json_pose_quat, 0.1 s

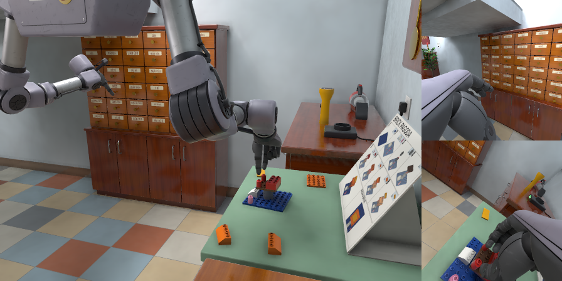R 321 -342 115, 2 4 -100, 99 15 3, 26, tips 15 26 124, 22 67 126, 5 68 125, -11 40 65, -27 38 58. L 511 436 294, 66 -9 -75, -46 -83 -30, 96, tips 15 12 123, 26 -105 124, 5 -106 125, -16 -106 122, -40 -102 103. Base. Camera -622 -661 496, 85 44 -29, 46 -89 -1
{"right": {"position": [0.321, -0.342, 0.115], "rotation": [0.006, -0.650, -0.759, -0.023], "gripper": 0.026, "thumb": [0.015, 0.026, 0.124], "index": [0.022, 0.067, 0.126], "middle": [0.005, 0.068, 0.125], "ring": [-0.011, 0.040, 0.065], "little": [-0.027, 0.038, 0.058]}, "left": {"position": [0.511, 0.436, 0.294], "rotation": [0.059, -0.890, 0.284, -0.350], "gripper": 0.096, "thumb": [0.015, 0.012, 0.123], "index": [0.026, -0.105, 0.124], "middle": [0.005, -0.106, 0.125], "ring": [-0.016, -0.106, 0.122], "little": [-0.040, -0.102, 0.103]}, "base": [0.000, 0.000, 0.000]}

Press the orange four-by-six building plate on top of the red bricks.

{"right": {"index": [0.023, 0.067, 0.126], "middle": [0.005, 0.067, 0.125], "ring": [-0.012, 0.040, 0.066], "little": [-0.027, 0.038, 0.059]}}
